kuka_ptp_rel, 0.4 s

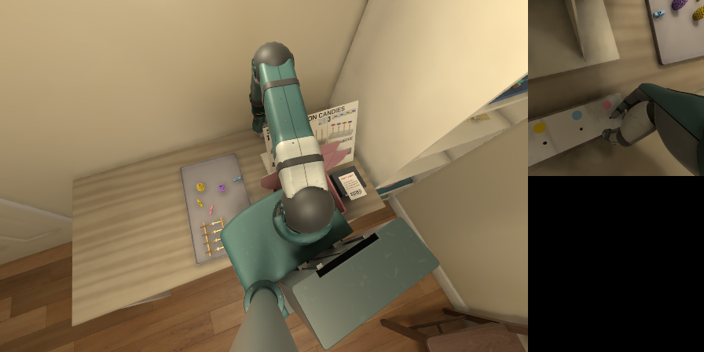R joints 17 69 83 22 -127, 581 -199 54, 28 -59 -76, -22 73 -64, 14, tips 15 25 124, 16 66 125, 6 44 74. Torso joints 795. Base. Head -30 66. Camera -9 144 943, 36 -20 -91, -49 -87 0

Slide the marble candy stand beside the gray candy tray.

PTP_REL {A1 0.70, A2 -0.84, A3 -0.52, A4 1.36, A5 -0.14}
GRIP(19.5)
SET_index({index_x 0.0, index_y 1.0, index_z 0.8})
